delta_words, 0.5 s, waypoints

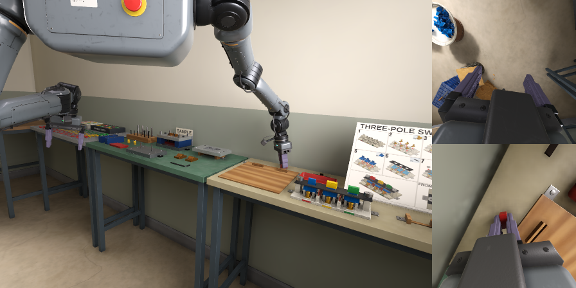R 362 320 1094, 22 98 3, 15 0 -99, 15. L -591 218 872, -21 97 10, 90 15 41, 94. Base. Camera 334, 1 21 98, 100 -5 0

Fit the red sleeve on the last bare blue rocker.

R up 25 near 8 cw 1 close 14 B500500500
